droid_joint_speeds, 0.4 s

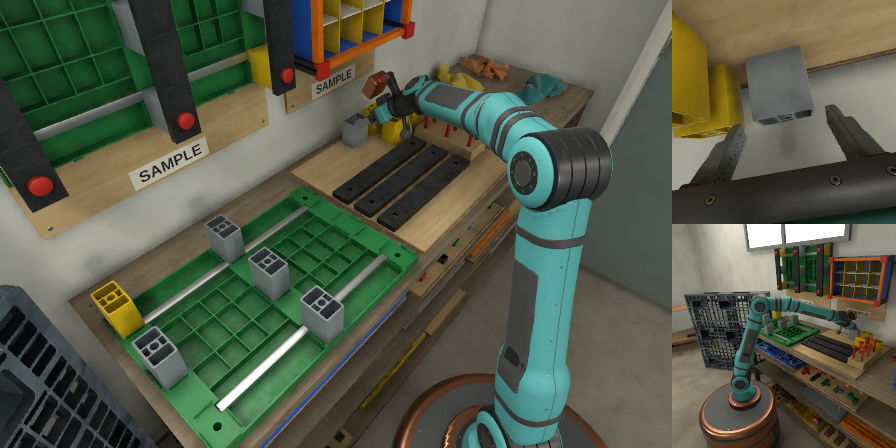R joints 29 16 93 51 36 -69, 882 -346 113, 78 9 -62, -11 99 0, 86. Camera 88 510 788, 53 -48 -70, -67 -74 1

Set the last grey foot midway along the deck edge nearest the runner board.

[-0.07, 0.14, -0.13, -0.01, -0.06, 0.05, 0.22]
